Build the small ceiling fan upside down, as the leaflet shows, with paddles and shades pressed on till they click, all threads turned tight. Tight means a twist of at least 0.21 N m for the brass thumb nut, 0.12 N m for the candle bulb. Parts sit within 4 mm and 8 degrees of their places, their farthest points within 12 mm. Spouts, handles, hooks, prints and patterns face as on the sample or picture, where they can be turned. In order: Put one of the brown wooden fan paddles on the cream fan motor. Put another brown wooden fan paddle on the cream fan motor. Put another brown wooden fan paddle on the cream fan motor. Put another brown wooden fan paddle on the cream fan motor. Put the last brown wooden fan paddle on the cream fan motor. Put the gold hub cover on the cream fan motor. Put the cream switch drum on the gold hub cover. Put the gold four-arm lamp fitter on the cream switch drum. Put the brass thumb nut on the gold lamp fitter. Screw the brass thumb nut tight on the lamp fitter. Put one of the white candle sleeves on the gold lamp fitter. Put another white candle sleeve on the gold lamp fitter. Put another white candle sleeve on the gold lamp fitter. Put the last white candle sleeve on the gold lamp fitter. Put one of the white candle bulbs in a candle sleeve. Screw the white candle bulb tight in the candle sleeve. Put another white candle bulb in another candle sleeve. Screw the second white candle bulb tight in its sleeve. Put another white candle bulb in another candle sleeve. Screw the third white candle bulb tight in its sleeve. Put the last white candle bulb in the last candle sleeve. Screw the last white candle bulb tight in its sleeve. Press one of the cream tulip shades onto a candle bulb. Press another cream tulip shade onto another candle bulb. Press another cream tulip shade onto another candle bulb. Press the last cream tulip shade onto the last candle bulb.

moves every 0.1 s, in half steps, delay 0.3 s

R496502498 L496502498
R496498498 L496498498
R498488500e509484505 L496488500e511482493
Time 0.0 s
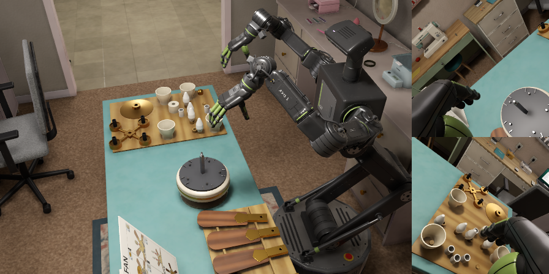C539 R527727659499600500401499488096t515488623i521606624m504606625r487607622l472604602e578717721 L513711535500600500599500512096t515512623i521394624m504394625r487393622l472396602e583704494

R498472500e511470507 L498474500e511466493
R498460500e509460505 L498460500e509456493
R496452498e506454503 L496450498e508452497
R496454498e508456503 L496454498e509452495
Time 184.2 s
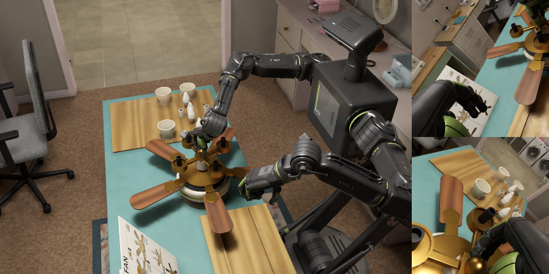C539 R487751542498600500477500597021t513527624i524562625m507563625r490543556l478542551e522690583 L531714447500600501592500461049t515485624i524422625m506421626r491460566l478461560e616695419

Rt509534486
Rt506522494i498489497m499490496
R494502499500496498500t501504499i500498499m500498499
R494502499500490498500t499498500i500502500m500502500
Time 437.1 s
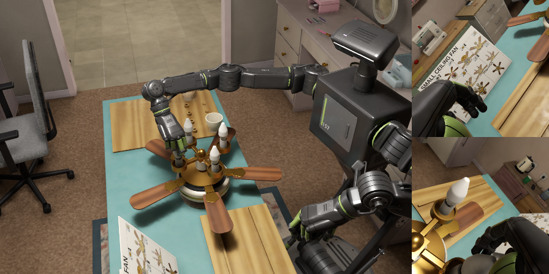C539 R467736529500600501555501417029t515523625i524566626m507568626r490540566l478540559e511700582 L560714414500600501598500482049t515485624i524422625m506421626r491460566l478461560e649695406

R492504499500558500500t502521494i499491497r500500497l501500497e509494600
R492504499500586500500i498490497m500490496r500500497e520492623
R492504501498598500500t502523493i498489497m500489496r500500497l500500498e527486618
R492504501498598500500r500500497l500500498
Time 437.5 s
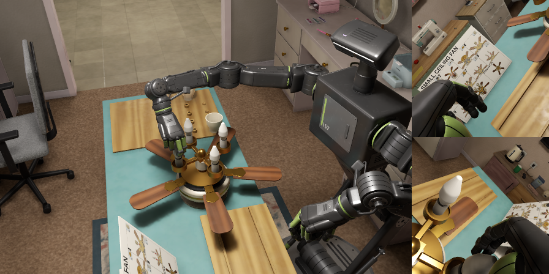C539 R467737529500600501541501409026t515526624i524566625m506567625r490540564l479540557e511700587 L559714414500600501598500482049t515485624i524422625m506421626r491460566l478461560e649695406

R492504501498592500500r500500497l500500498
R492504501498588500500i498488497l500501498
R492504501500586500500r500501497l500501498
R492504501500584500500
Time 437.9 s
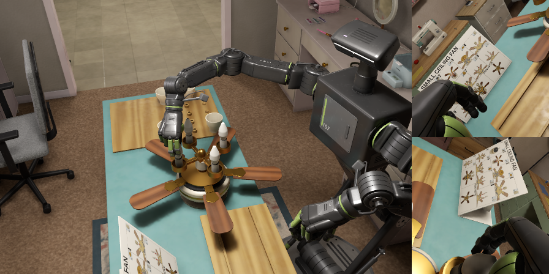C539 R467737529501600500464501407026t515526624i524566625m506567625r490540560l479540554e516697610 L560713414500600501598500482049t515485624i524422625m506421626r491460566l478461560e649695406

R492504501500586500500e505462494
R494504503500594500500r499501499l500501499e500462480
R494504503500596500500
R492504503500586500500
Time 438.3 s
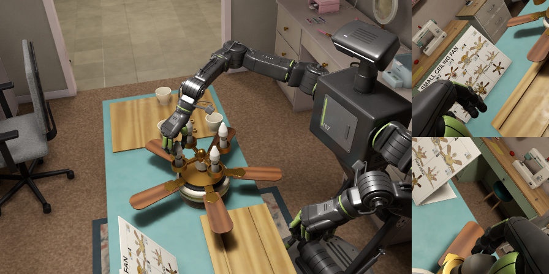C539 R467737529501600499416500446026t515526624i524566625m506567625r490541557l479541552e517690610 L560713414500600501598500482049t515485624i524422625m506421626r491460566l478461560e649695406

R492504503500576500500r500502499
R493504505500570500500e495478451
R493504505500568500500
R493504505502568500500
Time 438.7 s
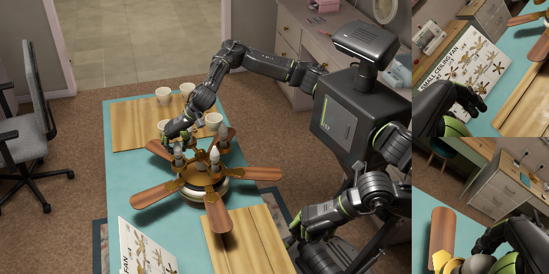C539 R467737528500600499400500500026t513525624i524565625m506567625r490542556l478542551e515687602 L560714414500600501598500482049t515485624i524422625m506421626r491460566l478461560e649695406

R493504505502562498500t508524493i498491497
R495504506500538498500
Rt512524493i498491497
R496504504500504498500
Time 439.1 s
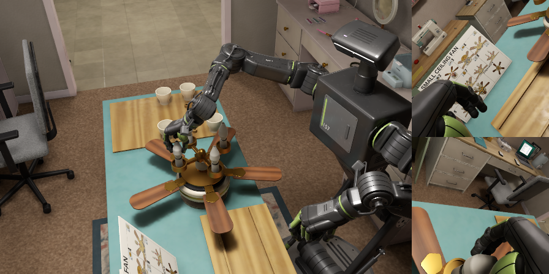C539 R467737528499600499412499548025t509526624i524564625m507567625r490543556l478542551e514685590 L560714414500600501598500482049t515485624i524422625m506421626r491460566l478461560e649695406

hold
R494504501t512525492i498490497m499491497
R494504501498506498500
R494504501498526498500
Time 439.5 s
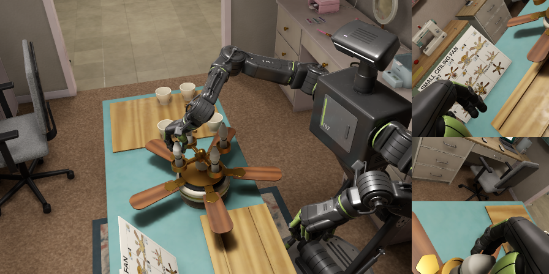C539 R467737529499600499418499557024t510525624i524565625m506565624r490543556l478542551e513685586 L559714414500600501598500482049t515485624i524422625m506421626r491460566l478461560e649695406

R494504501498542498500t513525492m500492497e501492472
R494504499500530500500
R492504499500512500500t515525492i497489496m500494498
hold
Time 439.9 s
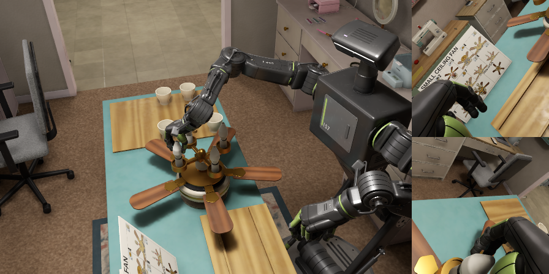C539 R467737530499600499425500566024t510526624i525565625m506563624r490543556l478542551e513686584 L560713414500600501598500482049t515485624i524422625m506421626r491460566l478461560e649695406

hold
R492502497t512518496i498492498m500496499
Rt504505499i499498499m500499499
R492500497t500499500i500501500m500501500
R492496497t500497500i500503500m500504500
R494478501t502496500i501506500m500506500
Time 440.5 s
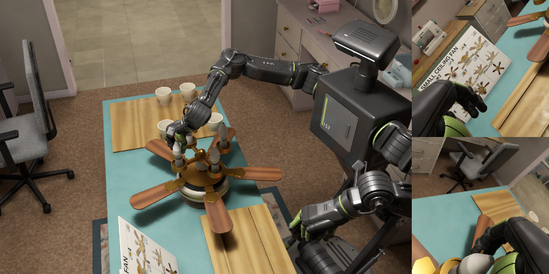C539 R467737530499600500431499573023t509526624i524565625m506563624r490543556l478542551e513685580 L560714414500600501598500482049t515485624i524422625m506421626r491460566l478461560e649695406

R501462512498494498500t505484500i500517501m500518501r500499502l500500503
R511462544498482498500t507471499i500528501m500528501r500498506l501498505
R520476577498472498500t505472500i499525501m500529501r500499504l500499503
R523492597498466498500t502484500i499516500r500498506l501498505e526488640
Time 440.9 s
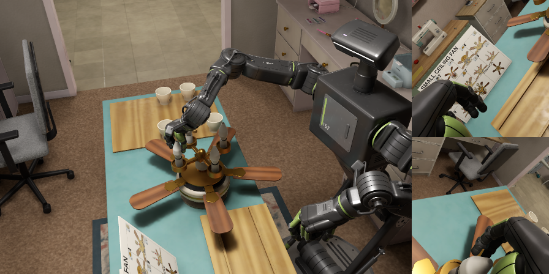C539 R466734530499600500432499573031t509521624i525568625m506567624r490543556l478542551e514684580 L559714414500600501598500482049t515485624i524422625m506421626r491460566l478461560e649695406

R527508602500464498500t500496500i499507499r500499505
R527518600500464498500
R527522598500464500500r500500502l500500501
R527526600500464500500m500501500l500500501
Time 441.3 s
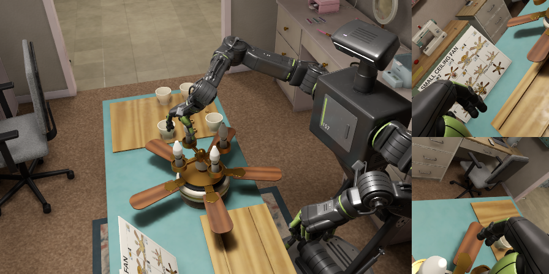C539 R471728544499600498419500559093t515491624i524598626m506599626r490541561l478540556e517681601 L560714414500600501598500482049t515485624i524422625m506421626r491460566l478461560e649695406

R525530599500466498500
R525532599500466498500
R525532597500466500500
R525534597500466500500
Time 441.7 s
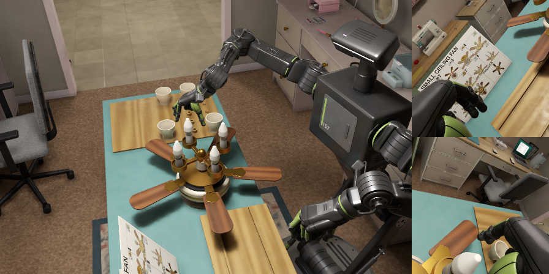C539 R479733569499600498405500532092t514492624i523597627m506601626r490540566l479539559e531691635 L560713414500600501598500482049t515485624i524422625m506421626r491460566l478461560e649695406

R525536599500464498500
R525536599500464498500
R523538597500466500500e618576543
R523542597502466500500
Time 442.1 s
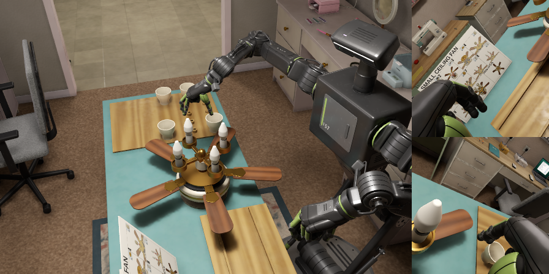C539 R484738587499600498401500510092t514492624i523597627m506601626r490540566l479539560e547701650 L560714414500600501598500482049t515485624i524422625m506421626r491460566l478461560e649695406

R523544595500466500500
R523546595500466498500
R524548593500466500500
R522556589502468500500e575542498
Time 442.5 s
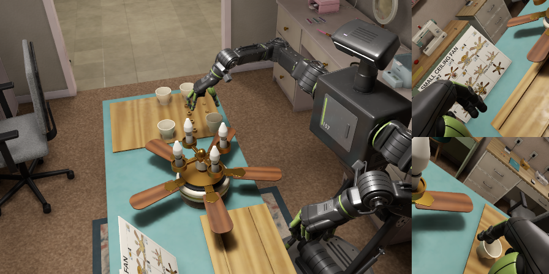C539 R490746608500600499401500484092t514492624i523597627m506601626r490540566l479539560e569715659 L560713414500600501598500482049t515485624i524422625m506421626r491460566l478461560e649695406

R521564583502470500500e561540495
R515576562500476500500e547532493
R507582541500486500500e537522494
R502570520502492500500e527518495
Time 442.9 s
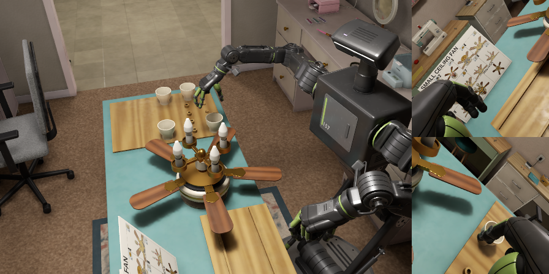C539 R497758630500600499409500458092t514492624i523597627m506601626r490540566l479539560e587725660 L560714414500600501598500482049t515485624i524422625m506421626r491460566l478461560e649695406

R499550508e521518494
R496526500
R496512500
hold
